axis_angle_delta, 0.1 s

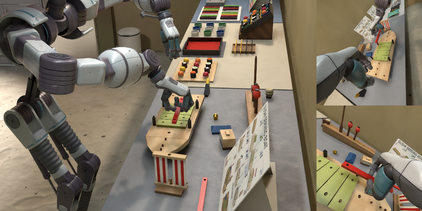R 661 -86 151, 0 0 -100, 99 11 0, 4, tips 24 40 132, 27 73 135, 9 56 79. L 506 290 255, 1 0 -100, -74 67 -1, 29, tips 21 -34 154, 33 -83 155, 9 -83 154. Base. Camera 1179 -1624 1000, -33 83 -45, 94 34 -6

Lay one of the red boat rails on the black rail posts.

right position: 1.0 5.4 -0.3; rotation: 0.00 0.00 -1.00 0.5; gripper: 0.0; thumb: 0.1 0.9 -0.3; index: 0.2 -0.9 -0.4; middle: 0.0 0.0 0.0
left position: 0.0 0.0 0.0; rotation: -0.88 -0.47 -0.03 0.1; gripper: 3.0; thumb: 0.0 0.0 0.0; index: 0.0 0.0 0.0; middle: 0.0 0.0 0.1
